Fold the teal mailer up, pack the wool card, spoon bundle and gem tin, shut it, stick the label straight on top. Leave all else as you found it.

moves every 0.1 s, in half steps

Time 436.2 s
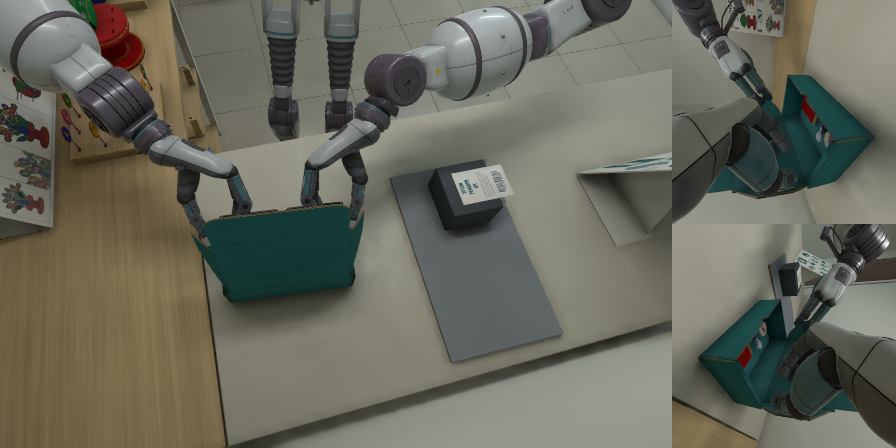C566 R453665321512562423599500515027t521533653i529580654m506581654e339597426 L509667328513562423599500517028t522468653i530420655m506419655e627629427

R491456546 L512482522
R481448544 L500462534t500499500
R454452527 L495448544t500498500
R428466507504502498500 L495440554502500500500t500498500
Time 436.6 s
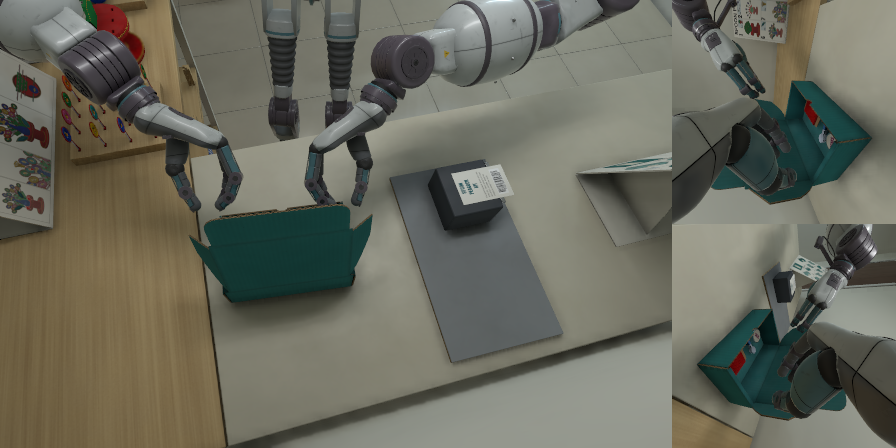C566 R449656329511563423599501515025t521535653i529580654m506581654e333592434 L510661335512562423599500515027t522467653i530420655m506419654e631625429

R418476491512506496500 L497432560502498502500t500498500e520474502
R422482481522512496500 L499430560502494506500
R438486475528516494500e494476504 L499440552504484514500
R452488469532518494500t500497500i500504500m500503500 L497448540504476524500
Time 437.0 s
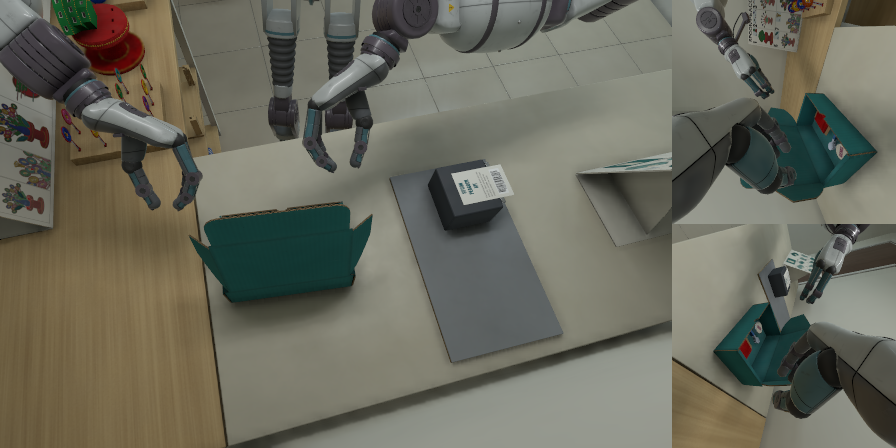C566 R433652326508572431600496508025t521535653i529580654m506581654e329585439 L509648347512564424598505520025t522465653i530420655m506419654e634622430

R466496464534520492500t500493500i500507500m500507500 L494454530504472528500
R479500456534520492500t500490500i500510500m500510500 L486456522504472528500t499502500i500497500m500497500
R493502448532520494500t500489500i500511500m500511500 L470458508504472528500t499506500i500493500m500494500
R507504444532520494500t500489500i500511500m500511500 L458466491504472528500t499509500i500490500m500491500
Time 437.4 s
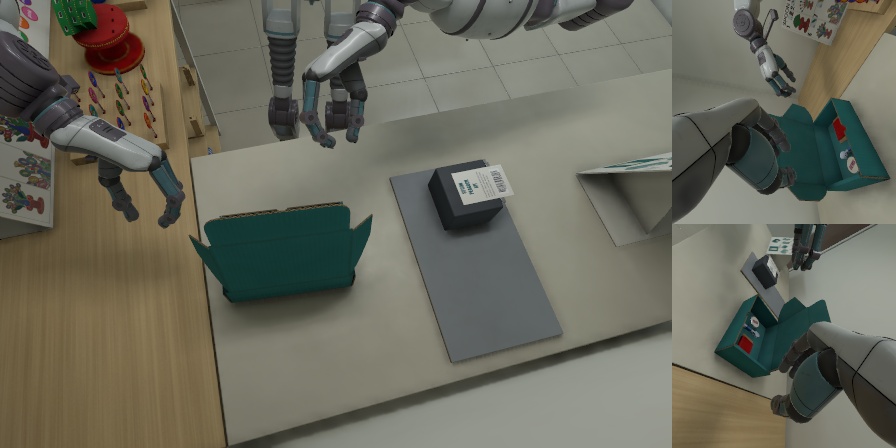C566 R428652318504586449599491493044t521526653i529590654m506591654e333584432 L506638352513569429589523539030t521467653i530417655m506417654e629630431

R517508444534520494500t500489500i500511500m500511500e541492429 L454476477504472528500t500511500i500489500m500489500
R521510446534520494500t500489500i500511500m500510500e543492429 L452482469504472528500t500511500i500489500m500489500
R523508448532520494500m500507500e547494431 L452484467502472528500t500509500m500492500
R523510450532520492500e549500435 L452486469502472528500t500505500
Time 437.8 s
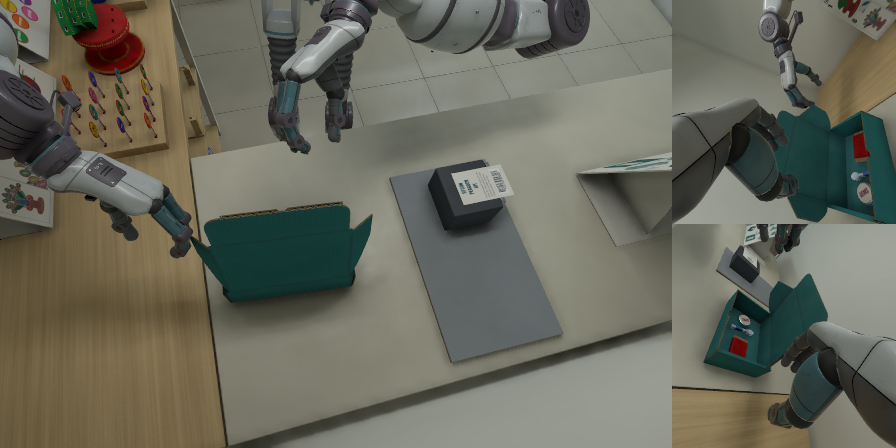C566 R432655309502596471597491477070t521513653i530603654m506603654e342583417 L497635346512573433573538556055t521480653i530404655m506404654e613644425

R521506448530520492500 L452486469502472528500
R521512450532520494500 L450488469502472528500
R525516452532520494500 L450490467502472528500e402550483
R529516454532520494500 L450486465502472528500
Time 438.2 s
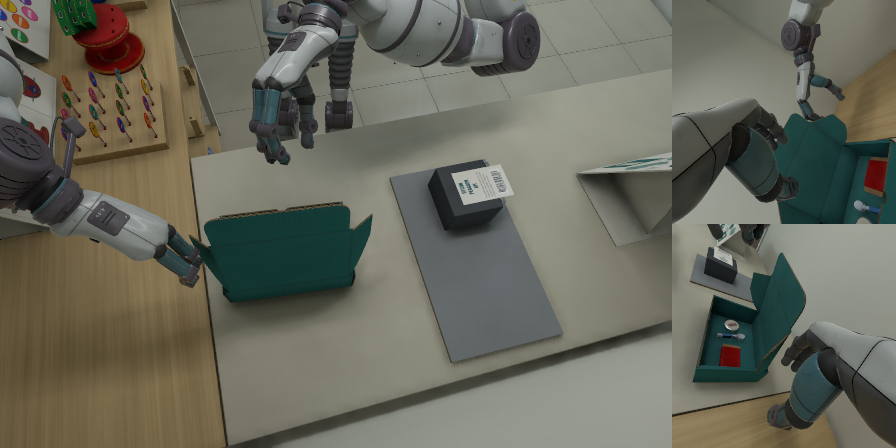C566 R437657299504600493592494461072t521512653i530605654m506604654e354584405 L487632340510577437552550569058t521482653i530403655m506402654e593656422

R533520460532520494500 L452486465504472528500
R534524470532518494500 L452486467504472528500
R536528480530518494500 L452488469502474528500
R538532489530520494500e555512463 L452488469502474526500
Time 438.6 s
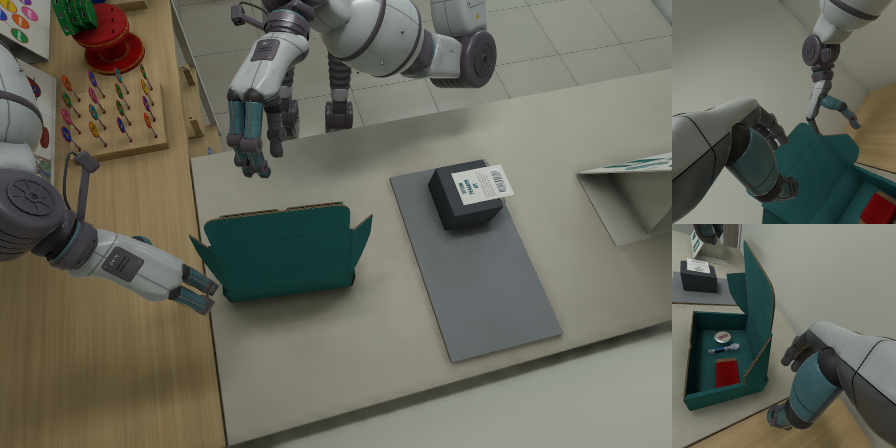C566 R444662294509598516586501449072t521512653i530605654m506604654e367587394 L478629333505580441526556579058t521482653i530403655m506402654e573663419

R538534495532520494500e550512467 L452488469502472526500e402516491
R536536496532520492500e550518471 L446484465502474526500e420492467
R534552500532520492500 L437488459502480520500e431476451
R528562500528516494500 L437482455500488510500e435472453
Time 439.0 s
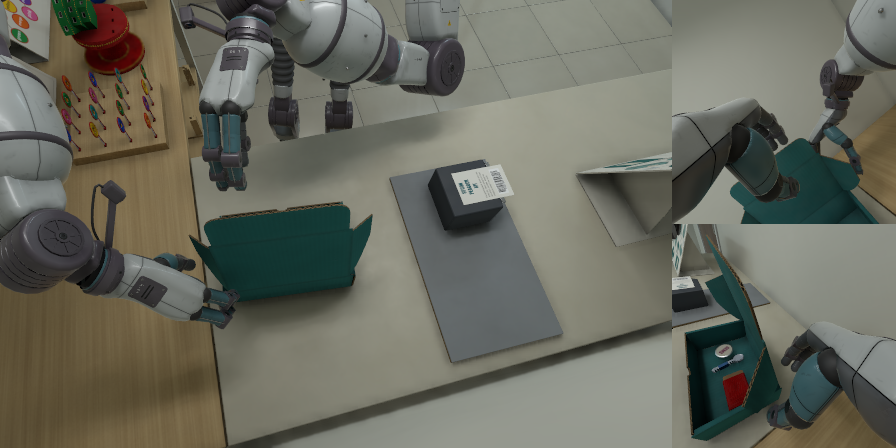C566 R452670295517592536578510438072t521512653i530605654m506604654e377591388 L467627326501582443502557582059t521482653i530403655m506402654e556662413

R518584504516510498500 L456488471500496504500e456484477
R508594510 Le486496494
R502558508
R502516504
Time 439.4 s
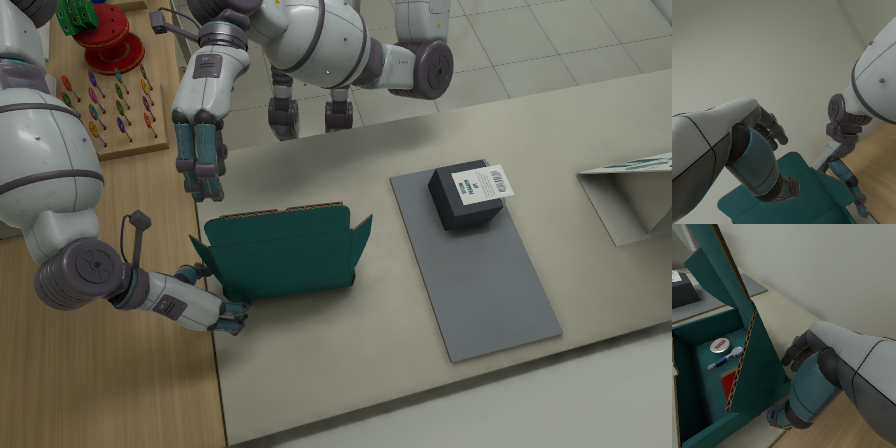C566 R454685296519588543575514436072t521512653i530605654m506604654e384600387 L462625322501582443499557582059t521482653i530403655m506402654e550660410

R500496500498500500500
hold
hold
hold
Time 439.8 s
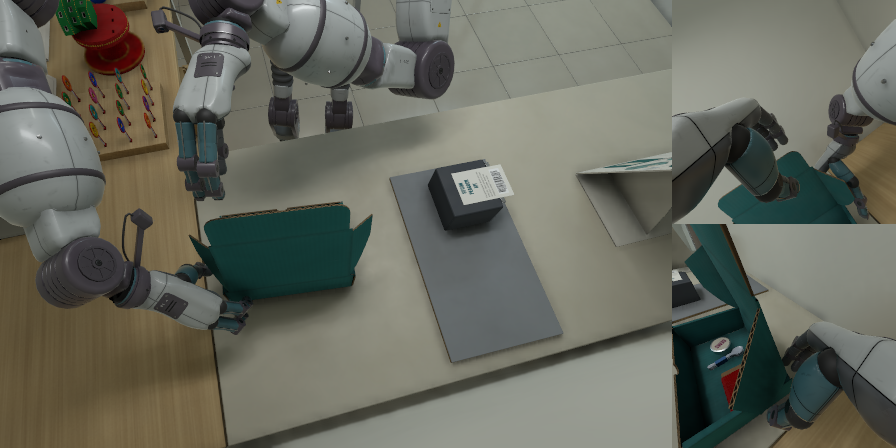C566 R454685296519589542575514436072t521512653i530605654m506604654e384600387 L462625322501582443499557582059t521482653i530403655m506402654e550660410

R498498500 L500500498
R498498504
hold
hold
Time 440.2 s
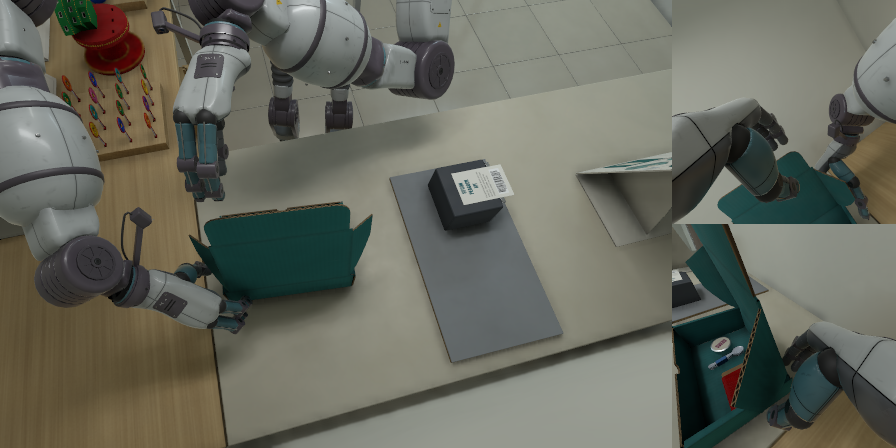C566 R454685296519589542575514436072t521512653i530605654m506604654e383599387 L462625322501582443499557582059t521482653i530403655m506402654e550660410

hold
R476490486 L518502502502512492500t500498500i500502500m500502500
R456474471 L536504504502526486500t501495500m500501500
R452440463 L548502505502534482500t500498500i500501500m500501500
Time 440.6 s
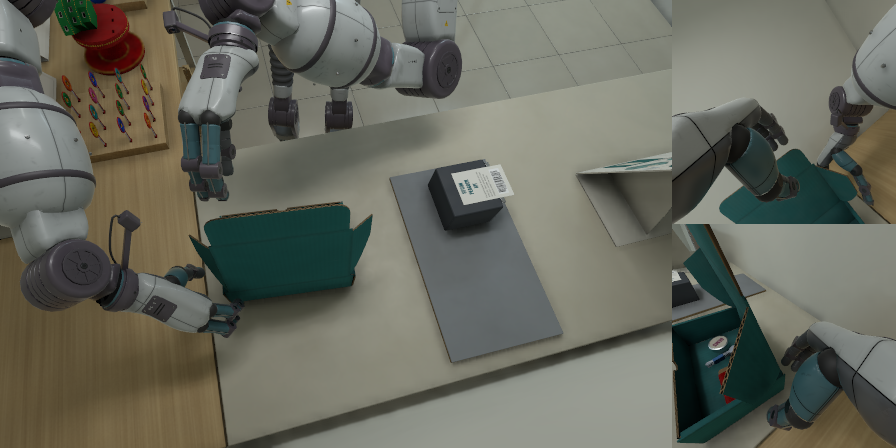C566 R449682294519589542575514436073t521512653i530605654m506604654e383599387 L465626322501582443509556582056t521480653i530404655m506403654e557659410

R466416468498498500500e500458490 L548504507504534482500i500501500m500501500
R464414474492492502500e494454492 L548502507504534482500t500501500
R460432479488484502500t500504500i500498500m500498500e494464494 L546504507506534482500
R460454487482476502500t500508500i500495500m500495500e494480498 L544506507506536482500
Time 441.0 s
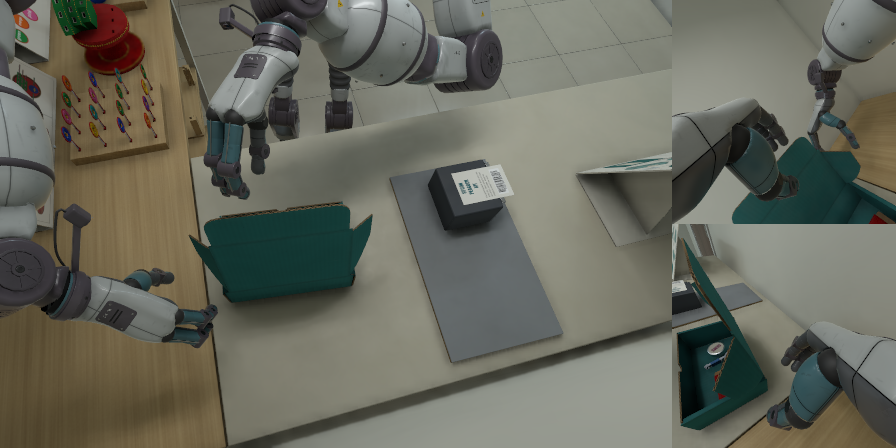C566 R442667288517591538579511439072t521512653i530604654m506604654e383591385 L474626324499584446535551578054t521479653i530405655m506404654e576654409

R466462490478470502500i500495500e490484500 L544504505506536482500
R468460494474468502500i500495500m500495500e484480506 L546498503504534482500
R470464502476466502500t500503500i500495500m500495500e480484508 L546504507504534482500
R472460508474468502500i500498500m500499500e470482514 L546502507504536482500
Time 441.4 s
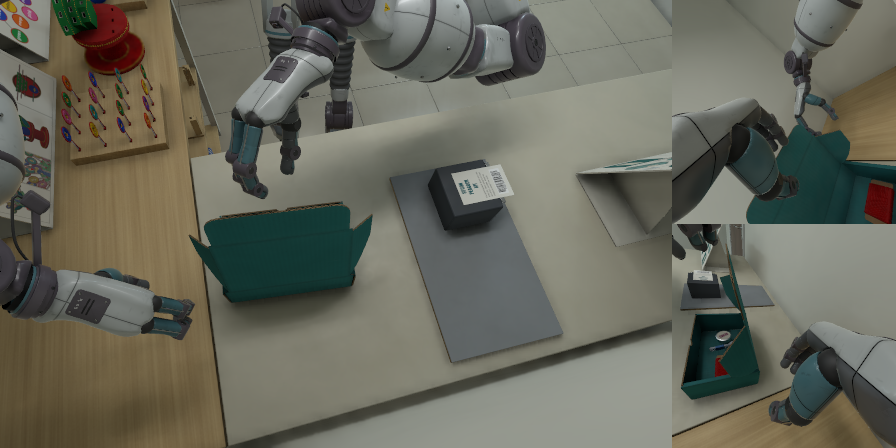C566 R435659286509596525590503457058t521519653i529598654m506598654e379588386 L483627325498586449559543569054t521479653i530405655m506404654e594645409

R476456514474468502500t500499500m500499500 L546502507506536482500
R482456520476468502500t500501500i500499500m500499500 L546500505506534482500
R486458526476468502500t500505500i500495500m500497500 L544504507506534482500
R490462530476468502500t500501500i501500500m499500500 L544504505506534482500
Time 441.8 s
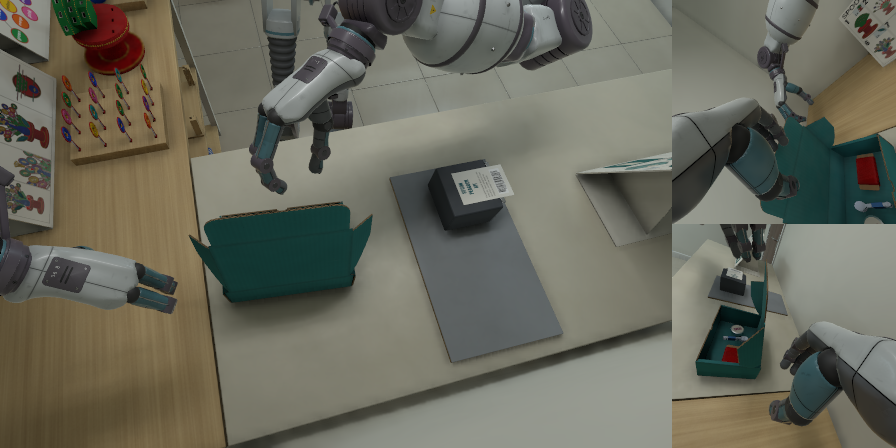C566 R431651289504600508598498479054t521521653i529596654m506596654e371584391 L492628327498588452579531553054t521479653i530405655m506404654e609633410

R492458532476468502500i501500500m499500500 L544502503506534482500
R499462538476468502500i500501500 L544504503506534482500
R507470540476468502500e458486531 L544508501506534482500
R515474542476468502500m501500500e462486529 L544512497506534482500
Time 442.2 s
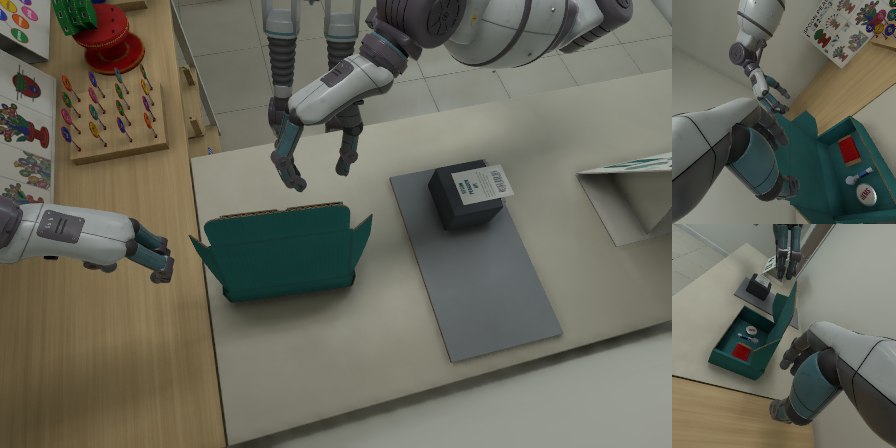C566 R430643295503600491600497502055t521521653i530595654m505596654e361581398 L501629328498590456592518534054t521479653i530405655m506404654e619622411

R521480542476468502500 L540514493506534482500
R527486542476468502500 L536518488504534482500
R531492542476468502500 L532524484504534482500
R533498540476468502500 L528528480506534482500e498474482
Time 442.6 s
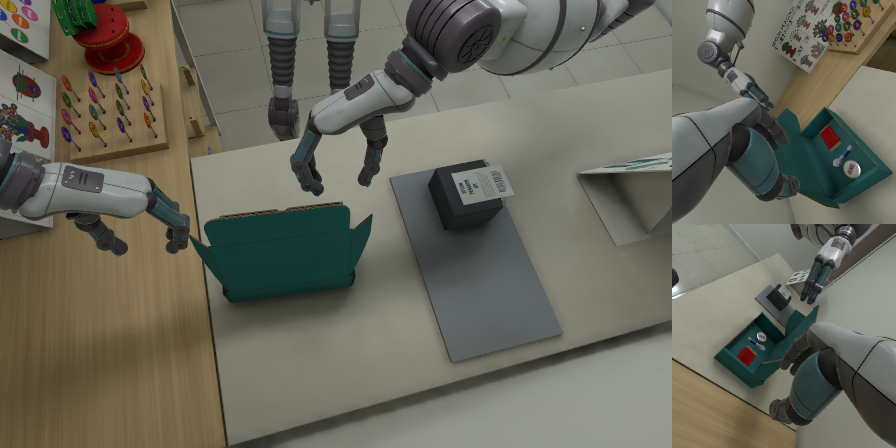C566 R435640302505597476598501522055t521521653i530595654m506596654e354581403 L508633327499591458599507514054t521479653i530405655m506404654e623615410

R542500537478468500500 L524530476506532482500
R566512527484478500500e506506496 L526538466504526484500
R586524515492488500500e522508478 L528548462502518488500
R566520507 L524534470502510494500
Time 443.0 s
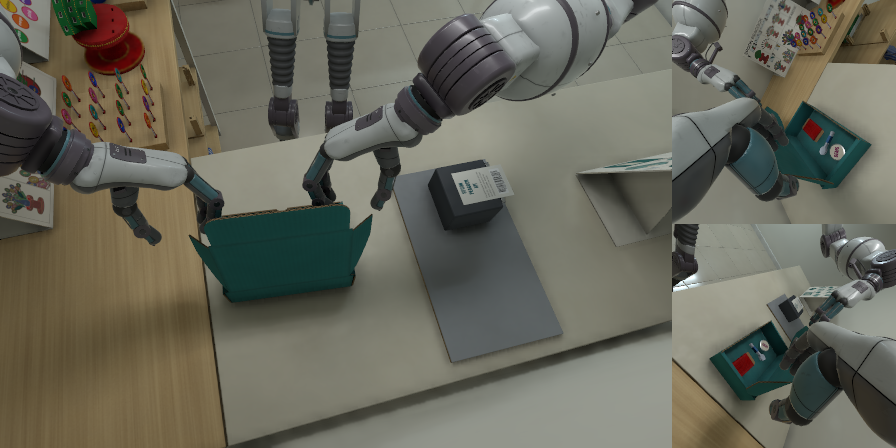C566 R448642309510592463592506539055t521521653i530595654m506596654e355582404 L514641321502592461599495491054t521479653i530405655m506404654e621613407

hold
R500498500 L500498498
hold
hold
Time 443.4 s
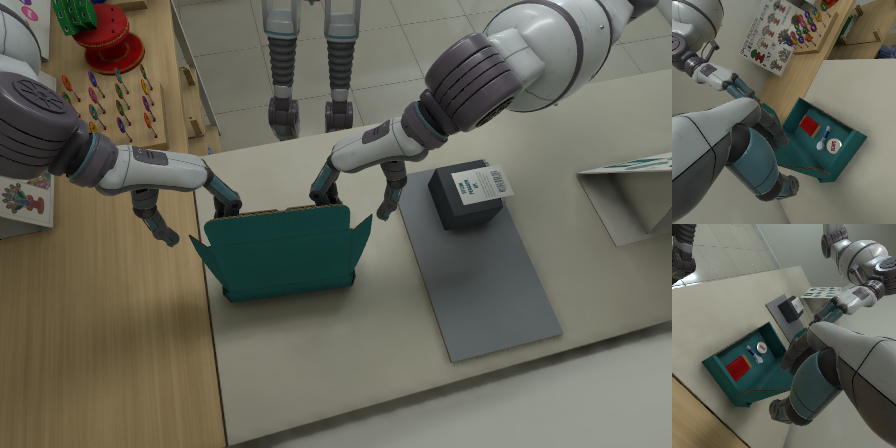C566 R451643309510592463592506540055t521521653i530595654m506596654e356583402 L515643319502592462599494490054t521479653i530405655m506404654e620613407

hold
R504536490 L504536490
R504568484t500501500i500499500m500499500 L504570484t500499500i500501500m500501500
R502580484500502500500t500503500i500498500e516534492 L500580484t500497500i500502500
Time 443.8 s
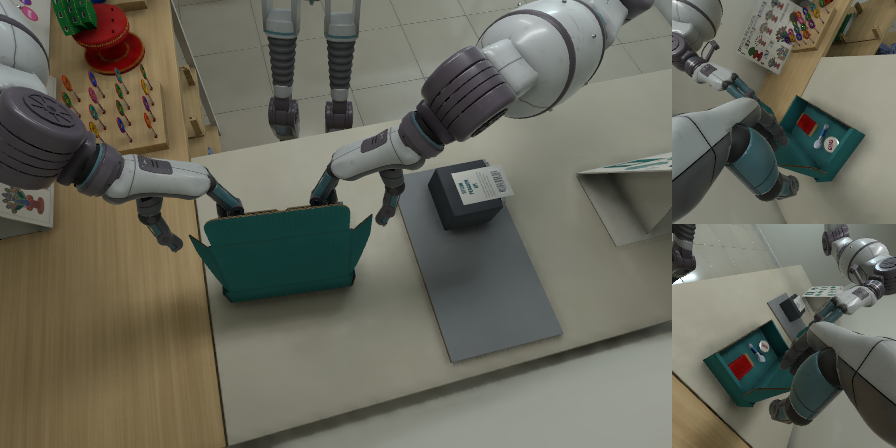C566 R452650308510593464592506540054t521521653i530595654m506596654e358587402 L516650318502593462599494490054t521479653i530405655m506404654e619616407

R500552486500504500500t500501500i500499500 L498556486498498500500t500499500i500501500m500501500
R502524494498506498500t500503500i500497500m500496500 L496526492498496502500
R506512504500506498500t500503500i500498500m500499500 L496514502500494502500t500496500i500503500m500502500
R506502502500508498500t500501500i500499500 L496500502500492502500t500499500i500501500m500501500
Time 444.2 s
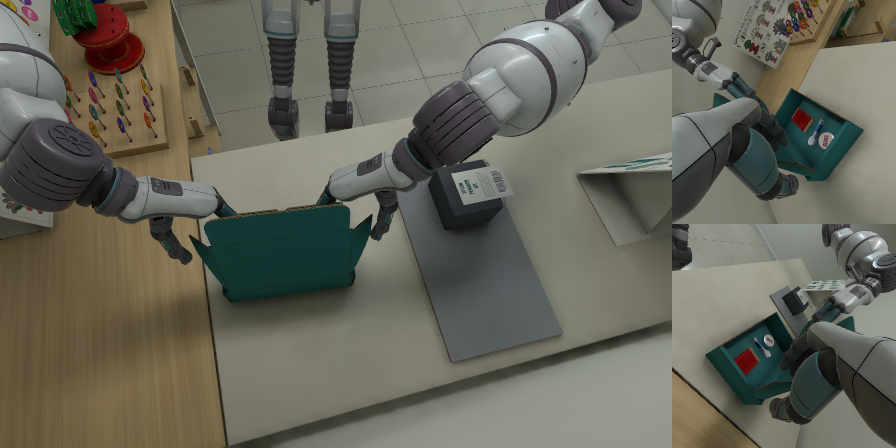C566 R452657306510593463593505537049t521524653i530592654m506593654e359590401 L515658316502593462600495492051t521477653i530407655m506406654e618620408

R506496500500508498500t500503500i500497500m500497500 L496496498498492502500t500496500i500504500m500504500
R506504500500508500500t500504500i500496500m500495500 L496502498500494502500t500496500i500505500m500505500
R506502500500506498500i500496500 L494502500500494502500
R506498500500506498500t500504500i500496500m500495500 L494500500500492502500t500496500i500505500m500505500
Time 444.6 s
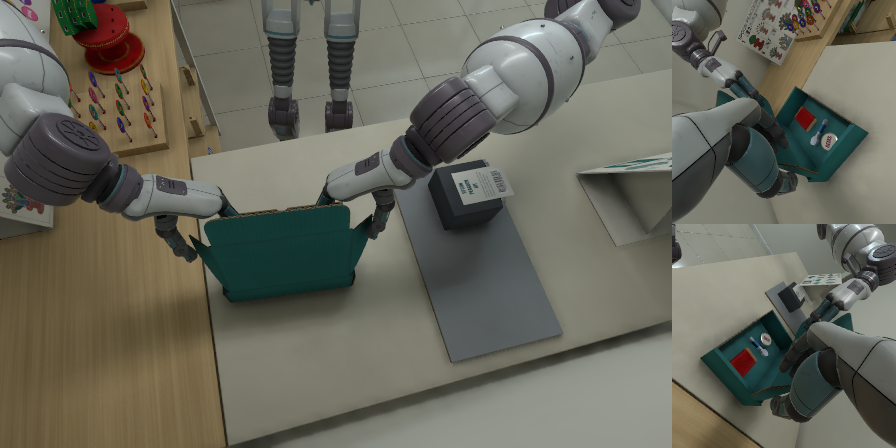C566 R453657306509592463595504532041t522527653i530589654m506589654e358590402 L514657316502592462600496497041t522473653i530412655m506411654e618620409

R504500504500508498500t500503500i500496500m500495500 L494502502500490502500t500496500i500505500m500505500
R504500504500510498500t500503500i500496500m500495500 L494500502500490502500t500496500i500505500m500505500
R504500504500510498500t500504500i500496500m500495500 L496500502498492502500t500501500i500505500m500505500
R504502504500508498500t500504500i500496500m500495500 L494500502498492502500i500505500m500505500
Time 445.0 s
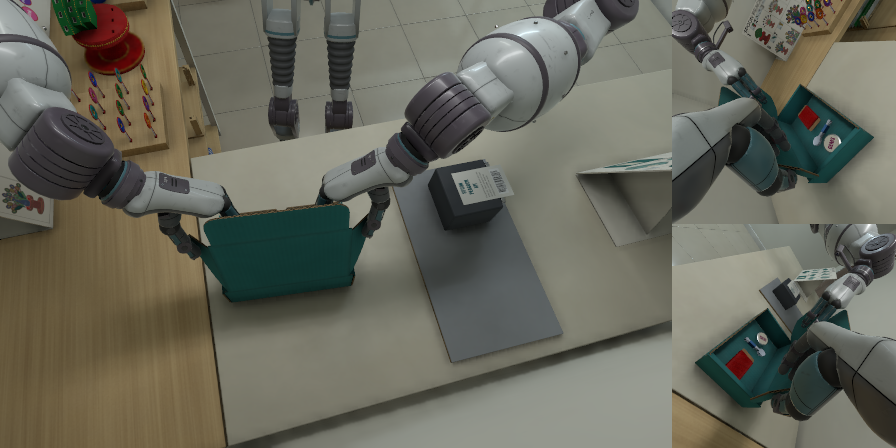C566 R454657307507593463597503526033t522530653i530584654m506583654e357590403 L513657316504592462600498504032t522470654i530418655m506417654e618621409

R504502502500508498500t500499500i500496500m500495500 L494502502500492502500i500505500m500505500
R504500502500508498500i500496500m500495500 L494500502500492502500i500505500m500505500
R506500502500508498500i500496500m500495500 L496500502500492502500t500496500i500501500m499500500
R506500502500508498500t500499500i500496500m500495500 L496500502500492502500t500492499i500502499m500500499
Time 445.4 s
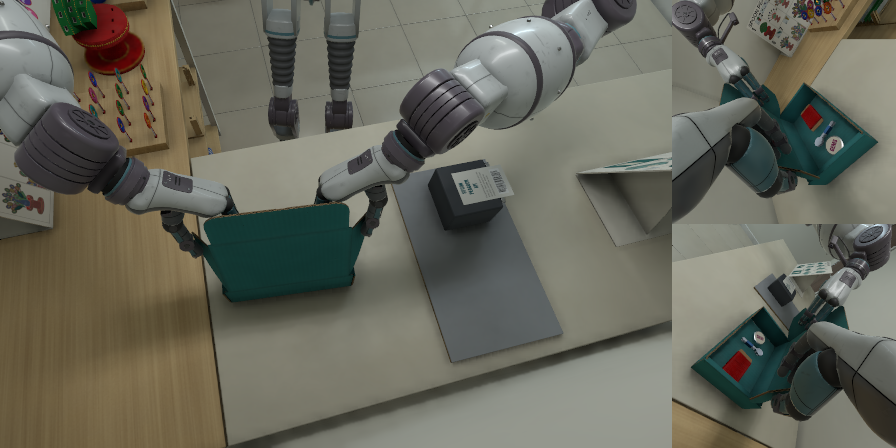C566 R455657307506592462598501520029t521529653i530579654m506577654e356590404 L512658316505592462600499510029t521473654i530423655m506422654e618622410

R506500502500508498500i500495500m500495500 L494500500500492500500t501491499
R504500502500508498500i500495500m500495500 L494500500498492500500t501491498i500503499m500502499
R506500502500506498500i500495500m500495500e496492502 L492500500498492502500i500503500m500502500
R506500502500506498500i500495500m500495500 L494500502500494502500
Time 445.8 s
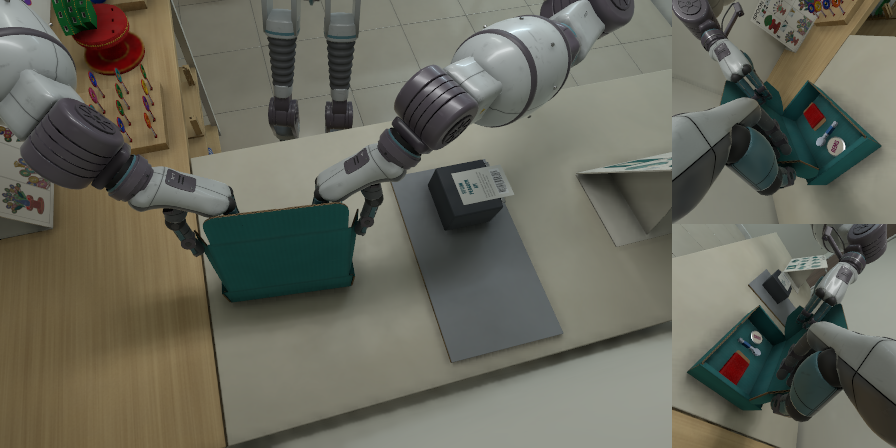C566 R456657308505592462599500515024t521528653i529573655m506571654e356589404 L511658316506592462599500515020t522465652i530426654m506422653e618623410

R506500502500506498500i500495500m500495500 L494500500500494502500
Ri500495500m500495500 Lt500497500i500501500m500501500
R502500500500502500500i500495500 Lm500502500
R500500500t500506500i500499500m499500500 Lt500496500i500501500
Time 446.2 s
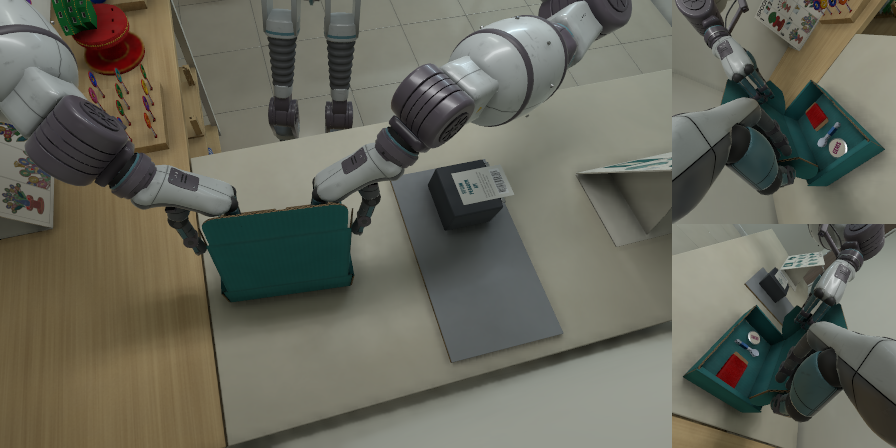C566 R457657308505592462599499512018t521528653i529567655m506565655e355588404 L510658316507592462598500518018t522464652i530427654m506424654e617623410

Rt501511499i500498499m500500499 Li500502499m500502500
Rt501515497i500495497m500498498 Lt500495499
Rt501516496i500493497m500497498 Li500502500m500502500
Lt500495499
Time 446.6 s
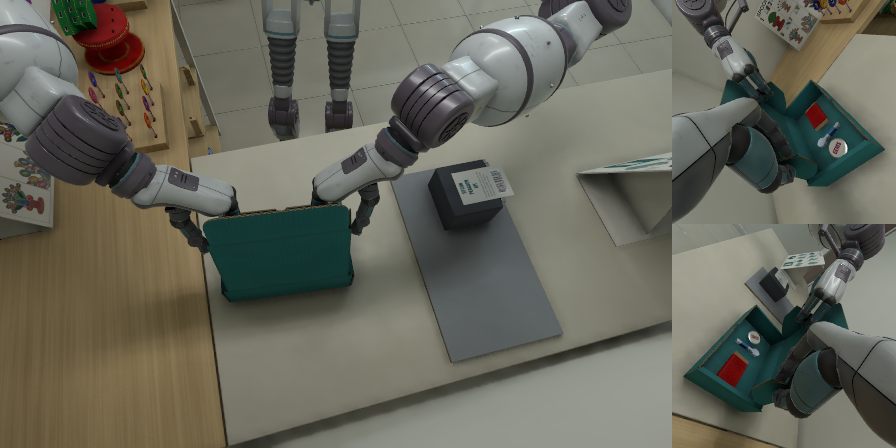C566 R457657308505592462599500512004t522539652i529562652m506563653e355588404 L510658316507592462598500518014t522462652i530429653m506426654e617623410

Rt501510498i500496499m500497499 Lt500494499i500502500
Ri500497499m500496499 Lt500493499i500503499m500501500
Ri500496499 Lt501493498m500501499
Rt500509498i500495499m500496499 Lt501493498i500503499m500502499
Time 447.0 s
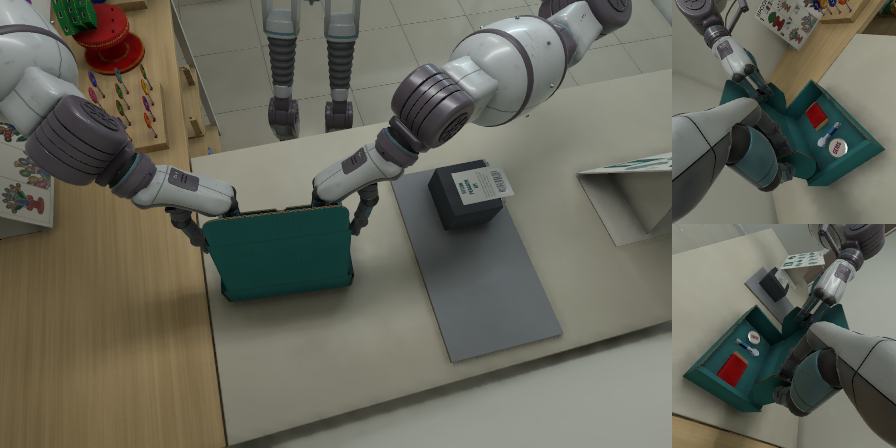C566 R457657308505592462599499512000t522541652i530560652m506562653e355588404 L510658316507592462598500518008t522458652i530432653m506427653e617623410

Rm501496499 Lt501493498
Rt500511497i499495498m501495499 Li500502499
Ri499494498 Lt500493498i499504499m500503500
Rt501512497 Lt500493498
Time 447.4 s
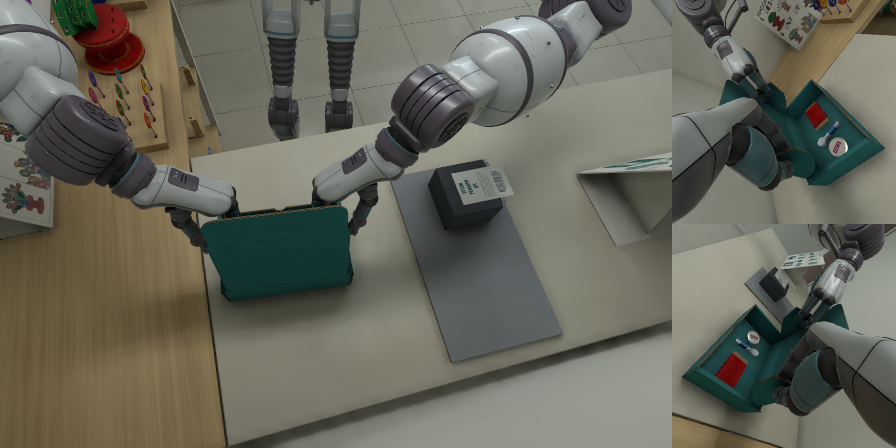C566 R457657308505592462599499512000t522541652i529559653m506561654e355588404 L510658316507592462598500518002t522455651i530434652m506429653e617623410

hold
Lt501493498i500503499m500502500
L498500502t501492498i500504499
R502504506494500500500 L496504506494500500500
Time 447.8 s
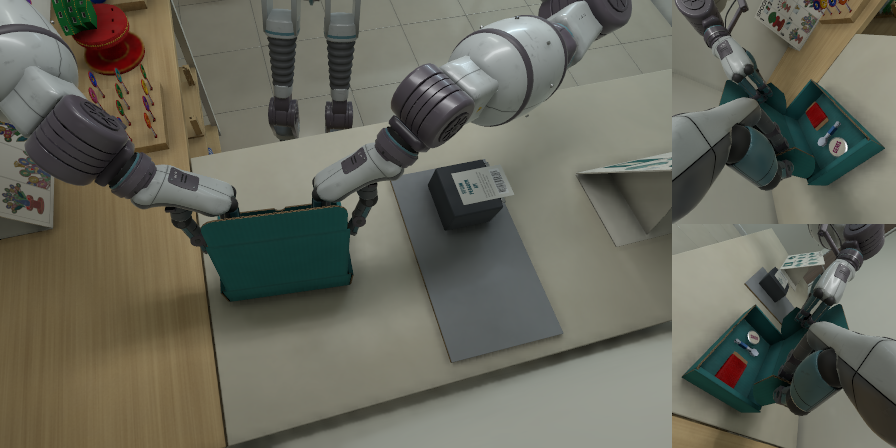C566 R457657308505592462599500512000t522541653i529559653m506560654e355588404 L510658316507592462598501518000t522454651i529435652m506432653e617623410

R504510514486500498500 L492508514486500498500m500501500
R504516526478500496500 L492516524478500496500t501491498i500505499m500502500
R498522532470500496500 L492520530472500496500
R498524534468500496500 L494524532468500496500
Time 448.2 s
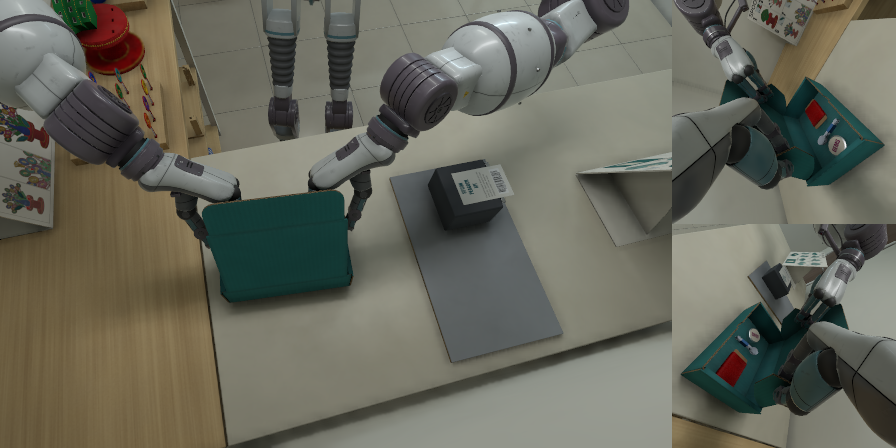C566 R457660312507585447599499511000t522540653i529559653m506559653e350590410 L509660320509585448598501518000t522455652i529436653m506434653e620626415

R498526532466500496500 L494526530466500496500t501489497i500506498m500502500
R498528528466500496500e469516546 L496528528466500496500
R496530528466500496500 L496530528466500496500
R498530526466500494500 L496530526466502496500
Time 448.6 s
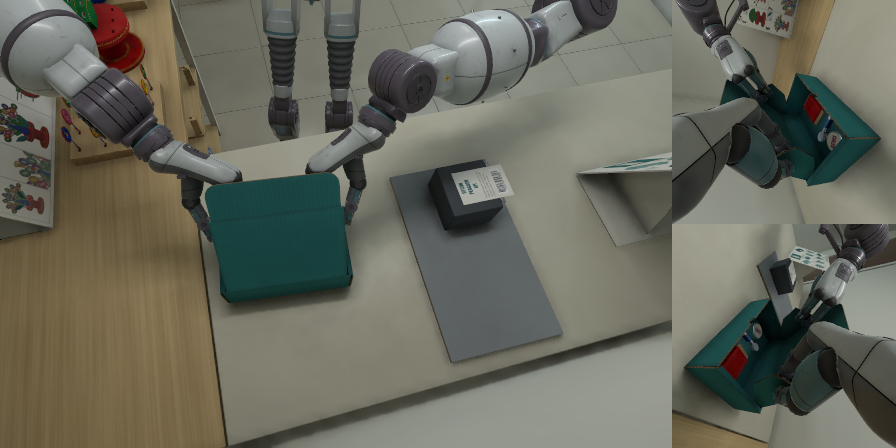C566 R456665317509570429599499511000t522540653i529559653m506559653e343594419 L508665325512570430598501518000t522455652i529436653m506435653e622634425

R498534526468498494500 L496534524466502496500
R498534522468498496500 L496534522466500496500i500506498
R500534520468500496500e493582560 L496534520468500496500
R500534518468500496500e499590562 L498536518468500496500
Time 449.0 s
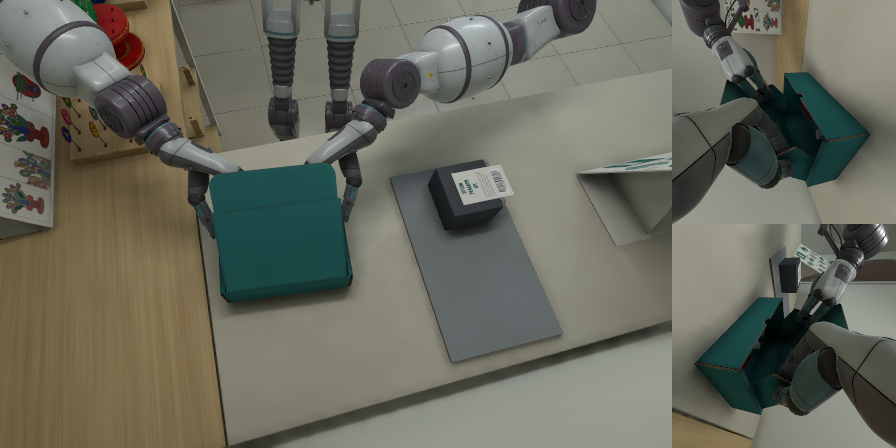C566 R456670321512556418599497512000t522540653i529559653m506559653e340606430 L508670329513555418598502517000t522455652i530436654m506435653e622644437

R500532516468500496500e505594566 L498534514468500496500e485552562
R500534514470500496500e513598568 L496536514470500496500
R500532510468500496500t500513496m500499500e521600570 L498532510470500496500
R498532510472500496500 L498532510474500496500
